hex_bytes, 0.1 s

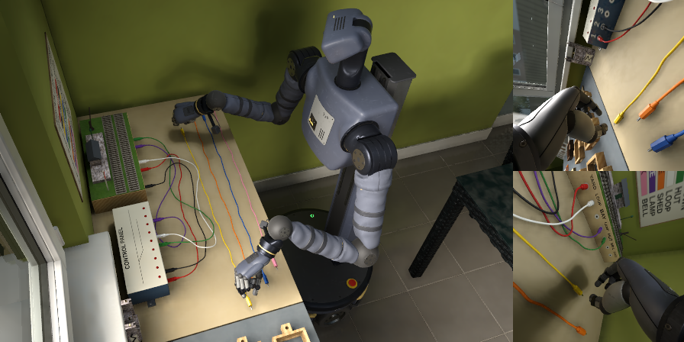R -226 1354 1402, -23 84 50, -94 -5 -34, 8, tips 15 31 124, 15 63 126, 6 43 74, -10 40 66, -22 39 60. L 45 1355 689, 11 84 -53, 96 5 29, 8, tips 15 -30 124, 15 -63 125, 7 -44 74, -10 -40 66, -21 -39 60. Base. Camera 1413, 4 76 65, 100 -5 0

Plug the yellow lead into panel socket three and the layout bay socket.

8207F083580978C7F3EB88008008008008008008008008008008008008008008008297FC82E7EA7887D1EAF800800800800800800800800800800800800800800800800800800
